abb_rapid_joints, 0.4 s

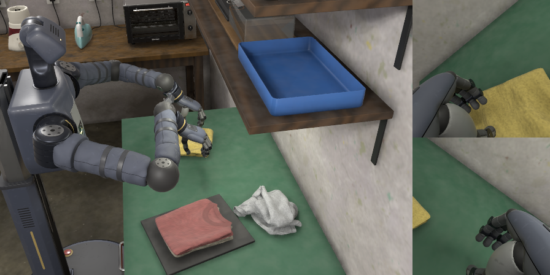R joints 81 30 -85 116 47 -87 88, 515 -42 925, 0 8 -100, 100 -4 -1, 37, tips 15 21 124, 21 73 125, 4 73 125, -13 74 121, -28 76 110. L joints 57 53 -63 113 47 -71 52, 548 197 880, -1 -6 -100, -99 12 1, 35, tips 15 -23 124, 21 -72 125, 4 -73 125, -12 -74 122, -28 -76 109. Torso joints 647. Base. Camera 297 -1311 1856, 16 81 -56, 98 -21 -2
T_ROB_R: MoveAbsJ [81.1,30.4,-85.5,115.5,46.8,-87.1,88.4], vmax, fine, tool0;
T_ROB_R: g_MoveTo 37.2;
T_ROB_R: Set_thumb [15.2,20.8,124.2];
T_ROB_R: Set_index [21.1,73.1,125.4];
T_ROB_R: Set_middle [4.1,72.9,125.1];
T_ROB_R: Set_ring [-12.8,73.7,121.3];
T_ROB_R: Set_little [-27.7,76.0,109.6];
T_ROB_L: MoveAbsJ [57.4,52.7,-62.8,113.2,46.7,-70.9,52.0], vmax, fine, tool0;
T_ROB_L: g_MoveTo 34.7;
T_ROB_L: Set_thumb [15.2,-22.9,124.2];
T_ROB_L: Set_index [21.1,-72.4,125.4];
T_ROB_L: Set_middle [4.1,-72.7,125.4];
T_ROB_L: Set_ring [-12.4,-73.6,122.0];
T_ROB_L: Set_little [-27.5,-75.6,109.5];
Set_torso [647.3];
Set_base [0.0,0.0,0.0];

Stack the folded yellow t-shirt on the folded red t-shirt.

T_ROB_R: MoveAbsJ [79.1,21.9,-85.5,105.6,44.5,-83.8,91.3], vmax, fine, tool0;
T_ROB_R: g_MoveTo 37.4;
T_ROB_R: Set_thumb [15.4,19.9,124.1];
T_ROB_R: Set_index [20.3,73.6,125.3];
T_ROB_R: Set_middle [4.1,72.5,125.1];
T_ROB_R: Set_ring [-12.9,73.6,121.3];
T_ROB_R: Set_little [-27.7,75.8,109.6];
T_ROB_L: MoveAbsJ [58.1,54.5,-61.2,106.4,57.5,-63.6,38.6], vmax, fine, tool0;
T_ROB_L: g_MoveTo 37.6;
T_ROB_L: Set_thumb [15.3,-21.0,124.5];
T_ROB_L: Set_index [21.1,-72.7,125.8];
T_ROB_L: Set_middle [4.2,-72.8,125.9];
T_ROB_L: Set_ring [-12.5,-73.4,122.0];
T_ROB_L: Set_little [-27.5,-75.5,109.5];
Set_torso [648.2];
Set_base [-0.1,0.0,0.0];
